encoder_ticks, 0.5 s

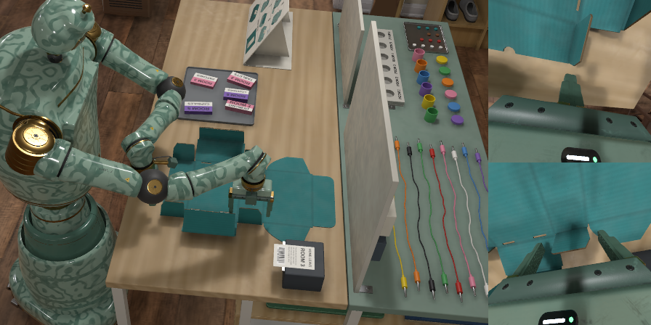R joints 75 1 -51 42 83 -115 -22, 632 -102 63, 0 -1 -100, 100 0 0, 100. L joints 71 -1 -90 106 90 -116 142, 340 -100 63, 17 -11 -98, -2 -99 10, 0. Torso joints 288. Base. Camera 611 -1272 1476, 0 70 -72, 100 7 6
2900,2064,1466,2521,2995,743,1794,100,2855,2033,1028,3249,3077,726,3661,0,288,0,0,2048

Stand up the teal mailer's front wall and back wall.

2873,2082,1463,2570,2997,735,1819,100,2837,2038,1031,3225,3037,750,3619,0,288,0,0,2048
